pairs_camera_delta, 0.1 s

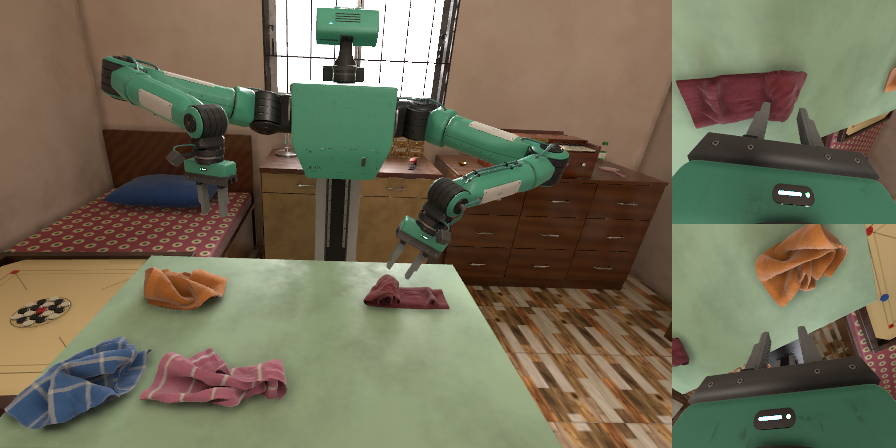R -294 -34 883, -4 92 40, -94 -17 29, 41. L 156 109 893, -47 82 34, -87 -49 -3, 41. Base. Camera 1320, 4 -91 -40

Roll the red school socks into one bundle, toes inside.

R: position x=+0 y=+0 z=+0 | L: position x=-15 y=-2 z=+1 rotation rx=-1.5 ry=+6.3 rz=-7.1 | base forward=+0 left=+0 turn_left=+0.0
